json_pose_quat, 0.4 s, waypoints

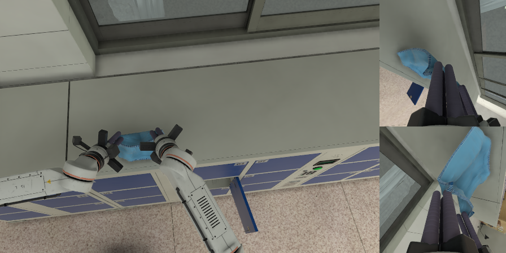R 694 -264 1204, 63 39 -67, -57 -36 -74, 9. L 670 -135 1204, 72 -18 -67, 65 -16 74, 9. Camera 343 -408 2153, 37 3 -93, 6 -100 0
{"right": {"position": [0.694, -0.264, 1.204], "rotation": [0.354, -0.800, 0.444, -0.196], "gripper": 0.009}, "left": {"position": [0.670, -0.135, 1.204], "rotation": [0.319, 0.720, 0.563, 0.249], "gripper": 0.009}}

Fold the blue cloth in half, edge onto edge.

{"right": {"position": [0.739, -0.260, 1.171], "rotation": [0.355, -0.799, 0.443, -0.198], "gripper": 0.000}, "left": {"position": [0.716, -0.131, 1.172], "rotation": [0.322, 0.720, 0.562, 0.250], "gripper": 0.000}}
